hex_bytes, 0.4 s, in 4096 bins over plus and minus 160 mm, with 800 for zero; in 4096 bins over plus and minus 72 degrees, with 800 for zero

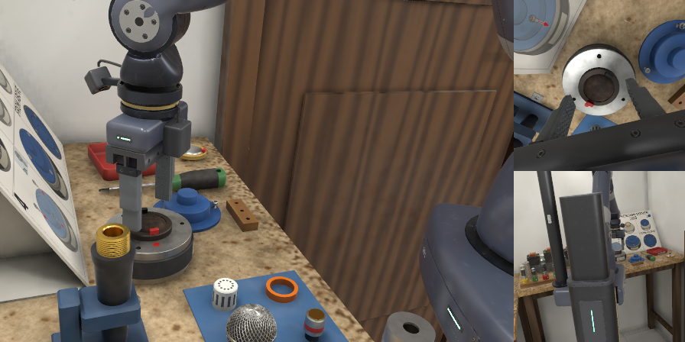R -99 311 540, 1 100 0, 29 -1 96, 71. Camera 392, 5 42 90, 99 -11 0

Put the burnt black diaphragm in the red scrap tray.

8007E28B68008008005BB
